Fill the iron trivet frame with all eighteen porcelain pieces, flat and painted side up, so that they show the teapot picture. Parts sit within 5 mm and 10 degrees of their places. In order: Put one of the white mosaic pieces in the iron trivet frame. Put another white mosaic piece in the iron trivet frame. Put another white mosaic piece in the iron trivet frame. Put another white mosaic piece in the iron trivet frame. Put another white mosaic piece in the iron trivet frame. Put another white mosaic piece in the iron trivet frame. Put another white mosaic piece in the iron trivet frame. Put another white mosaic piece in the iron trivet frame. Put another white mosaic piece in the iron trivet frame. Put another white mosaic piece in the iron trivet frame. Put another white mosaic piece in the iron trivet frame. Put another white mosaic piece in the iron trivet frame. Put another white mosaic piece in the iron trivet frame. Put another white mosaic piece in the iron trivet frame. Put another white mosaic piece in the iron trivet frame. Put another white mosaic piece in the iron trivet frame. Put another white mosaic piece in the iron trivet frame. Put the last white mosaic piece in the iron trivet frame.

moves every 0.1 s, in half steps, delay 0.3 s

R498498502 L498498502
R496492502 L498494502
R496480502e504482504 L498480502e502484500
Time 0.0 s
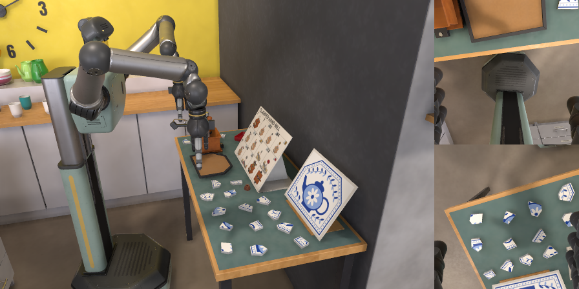C526 R483639524501600500499500600126t500425645i523574647m500574647r477574647e409549513 L457644646500600500501500400126t500576645i523426647m500426647r477426647e437551715

R496462502e504466504 L496464502e502466500
R496450502e504456504 L496452502e500456500
R496448502e505456506 L496448502e498456500
R498452502e507458505 L498452502e500458500
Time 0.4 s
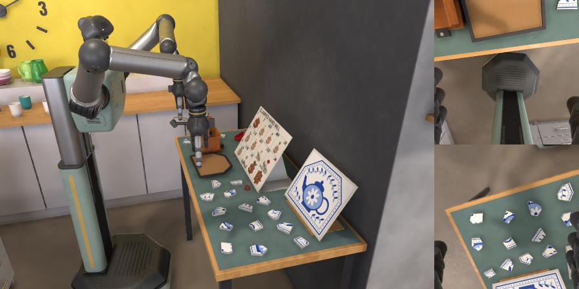C526 R483636524501600500499500600126t500425645i523574647m500574647r477574647e409547513 L457641646500600500501500400126t500576645i523426647m500426647r477426647e436549715

R498458502e506462503 L498462502e504462498
R500462502e506462501 L498464502e504464498
R498472502e508466499 L498472502e508466497
R496486502 L498486502
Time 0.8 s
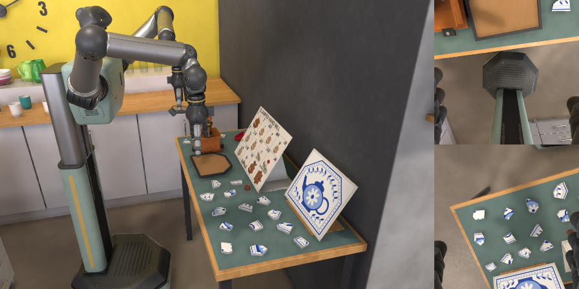C526 R483626524501600500499500600126t500425645i523574647m500574647r477574647e409537514 L457631646500600500501500400126t500576645i523426647m500426647r477426647e436539715

hold
hold
hold
hold
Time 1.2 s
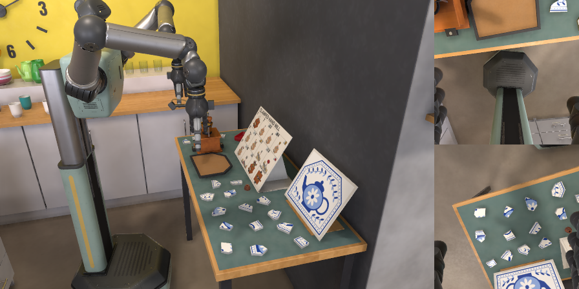C526 R483621524501600500499500600126t500425645i523574647m500574647r477574647e409531513 L457626646500600500501500400126t500576645i523426647m500426647r477426647e437533715

L496498502
Li500495498r500495498
Li500485492r500485492
Li500483491r500483491
Li500478486r500478486
Li500484489r500484489
